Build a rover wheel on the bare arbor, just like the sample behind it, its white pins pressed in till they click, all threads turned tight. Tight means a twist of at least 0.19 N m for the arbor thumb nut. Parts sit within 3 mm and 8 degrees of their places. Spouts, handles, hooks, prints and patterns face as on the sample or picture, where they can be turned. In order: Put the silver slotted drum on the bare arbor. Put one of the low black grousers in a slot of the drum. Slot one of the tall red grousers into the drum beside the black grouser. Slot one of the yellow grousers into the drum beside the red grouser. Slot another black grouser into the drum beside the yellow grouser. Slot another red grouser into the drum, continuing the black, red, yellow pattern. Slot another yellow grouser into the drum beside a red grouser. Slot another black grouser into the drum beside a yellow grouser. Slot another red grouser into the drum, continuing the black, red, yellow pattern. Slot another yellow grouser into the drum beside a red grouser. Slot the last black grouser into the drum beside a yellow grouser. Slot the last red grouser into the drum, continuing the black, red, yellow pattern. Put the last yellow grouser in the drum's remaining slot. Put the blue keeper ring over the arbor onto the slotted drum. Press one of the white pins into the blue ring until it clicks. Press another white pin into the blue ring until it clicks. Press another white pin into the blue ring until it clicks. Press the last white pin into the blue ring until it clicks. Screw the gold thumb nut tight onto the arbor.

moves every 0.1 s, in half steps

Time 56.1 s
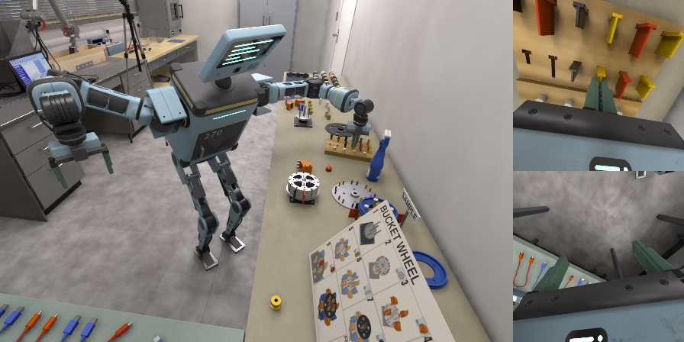C535 R379621407500600499578500563110e338574473 L636671557500600500595500467003e583610612

L497444497500498500500
L484416484500496500500
L468406467500494500500
L446428441500488500500
L425462419501484502500
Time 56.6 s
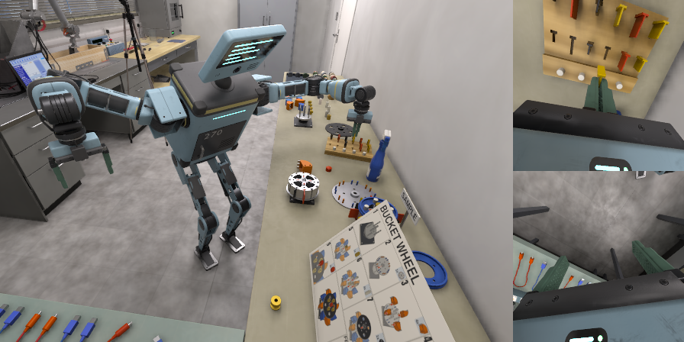C535 R379621407500600499578500563110e338574473 L630651549500600500596500473003e584607611

L415486407501482502500
Re500500500 L413496404498480501500e515488459
L414502405498480501500e516486450
L414500405498480501500e517488439
L414500402498480501500e518490428
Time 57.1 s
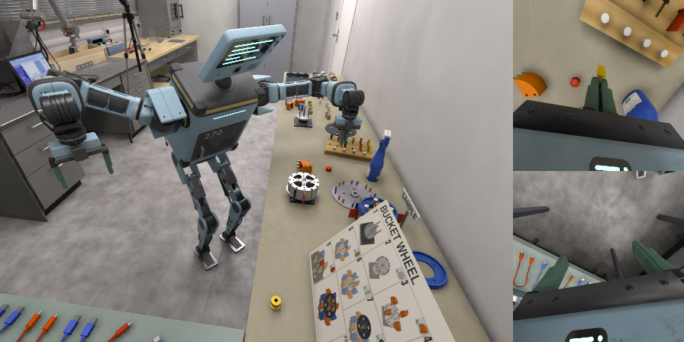C535 R379621407500600499578500563110e338574473 L606650524500600500600500491003e588604598

L417500400500480500500e515488418
L423500398500482500500e513488406
L428500394498482501500e507490398
L432500390498480501500e500490393
L434500389498480501500e491490385
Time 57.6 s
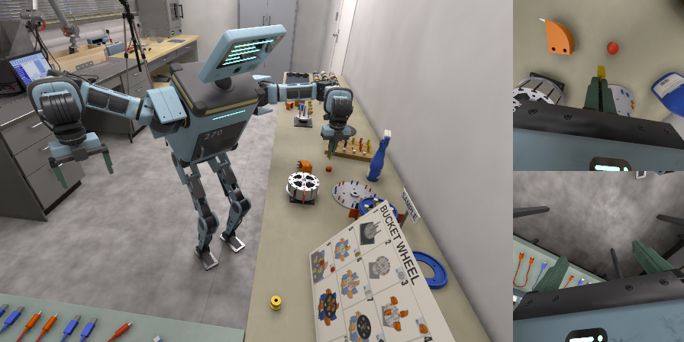C535 R379621407500600499578500563110e338574473 L585650495500600501600500509003e591601571

L438500388500480500500e483490385
L443500387500480500500e473492385
L444500382497480500500e463494383
L444500382497482500500e454498388
L445502387499482498500e444496391
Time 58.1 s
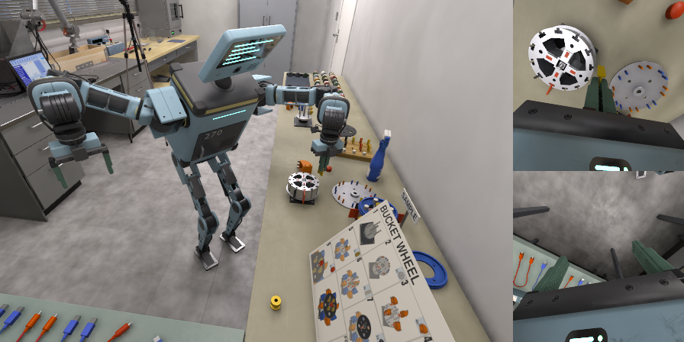C535 R379621406500600499578500563110e338574473 L569650464499600501596500527003e582599539

L449502394500482500500
L460508417500486500500
L474516446497492500500
L490510475497496500500
hold
